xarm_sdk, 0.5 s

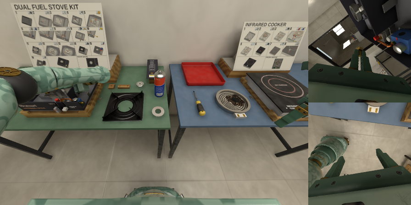R 333 -429 256, 0 -1 -100, 34 -94 0, 92. L 562 457 187, -16 97 -21, -70 -26 -66, 7. Base. Head 0 50. Camera 153 0 545, 64 0 -76, 0 -100 0
right.set_servo_cartesian([332.9, -429.0, 256.1, 179.8, 0.2, 19.8])
right.set_gripper_position(709)
left.set_servo_cartesian([562.5, 457.2, 187.0, -107.2, 46.0, -3.0])
left.set_gripper_position(58)
base.move(0.0, 0.0, 0.0)
head.move(0.0, 49.9)

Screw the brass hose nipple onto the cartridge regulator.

right.set_servo_cartesian([332.8, -428.8, 256.5, 179.8, 0.2, 19.8])
left.set_servo_cartesian([542.6, 354.7, 108.3, -91.0, 58.9, 0.0])
left.set_gripper_position(2)
base.move(0.0, -0.1, 0.0)
